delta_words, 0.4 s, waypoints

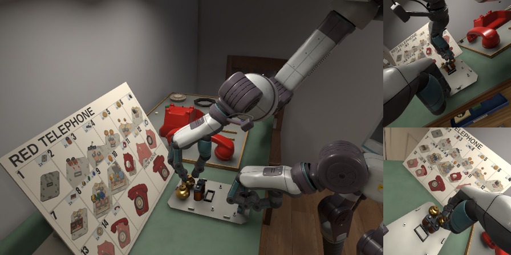R -2 446 624, -5 100 0, -100 -5 -7, 9, tips 18 41 154, 34 70 155, 8 71 154. L 132 479 519, -25 96 10, 91 27 -31, 0, tips 30 -54 100, 25 -63 154, 8 -54 93. Base. Camera 503, 0 44 90, 100 -1 0

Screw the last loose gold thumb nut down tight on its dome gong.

R left 1 up 3 away 1 ccw 39 open 11t502497499i500508500m501507500 L down 7 ccw 1t500499500i499495501m500500500 B500500500
